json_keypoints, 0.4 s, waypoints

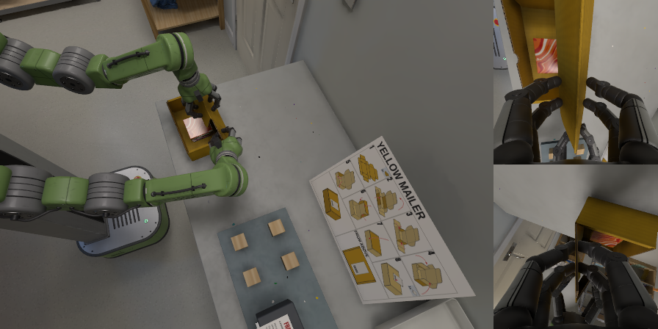R 636 -136 150, 18 78 -61, -92 -8 -37, 0, tips 18 -5 146, 18 7 146, -18 6 146, -18 -6 145. L 607 -24 176, 18 2 -98, 98 9 18, 34, tips 18 22 145, 18 -28 146, -18 -27 145, -18 19 145. Base. Camera 554 -523 885, 15 34 -93, 94 -33 3
{"right": {"points": [614.7, -228.8, 223.0, 645.0, -134.8, 154.1, 626.6, -136.5, 146.7], "thumb": [18.3, -4.7, 145.7], "index": [18.4, 7.5, 145.7], "middle": [-18.4, 6.4, 145.6], "ring": [-18.4, -5.8, 145.2]}, "left": {"points": [585.9, -25.8, 294.5, 633.7, -21.1, 181.2, 580.4, -26.3, 171.5], "thumb": [18.2, 22.0, 145.0], "index": [18.4, -28.4, 145.6], "middle": [-18.4, -27.4, 145.0], "ring": [-18.4, 19.5, 144.9]}, "base": [0.0, 0.0, 0.000]}

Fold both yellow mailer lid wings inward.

{"right": {"points": [614.5, -229.6, 222.9, 644.7, -135.6, 154.1, 626.3, -137.3, 146.6], "thumb": [18.3, 22.6, 127.5], "index": [18.4, -30.8, 117.5], "middle": [-18.4, -31.0, 118.3], "ring": [-18.4, 31.1, 117.9]}, "left": {"points": [580.6, -25.9, 291.0, 633.4, -20.8, 181.0, 590.3, -24.9, 169.3], "thumb": [18.2, 18.0, 145.0], "index": [18.4, -23.3, 145.6], "middle": [-18.4, -20.4, 145.0], "ring": [-18.4, 15.4, 144.9]}}
